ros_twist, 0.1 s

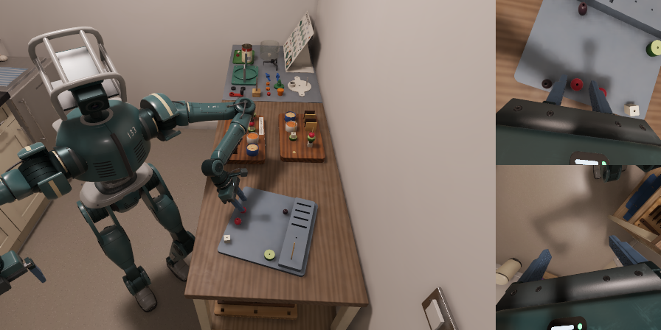R 333 -417 233, 0 0 -100, 0 100 0, 110. L 420 284 63, 41 30 -86, 59 -81 0, 42. Base. Camera 976 -233 1011, -51 50 -70, 70 72 0

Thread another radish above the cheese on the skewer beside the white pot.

right_twist: {linear: {x: 0.000, y: 0.000, z: 0.000}, angular: {x: 0.00, y: 0.00, z: 0.00}}
right_gripper: {position: 0.110}
left_twist: {linear: {x: 0.005, y: -0.004, z: -0.055}, angular: {x: -0.03, y: 0.03, z: -0.04}}
left_gripper: {position: 0.042}
cmd_vel: {linear: {x: 0.000, y: 0.000}, angular: {z: 0.00}}
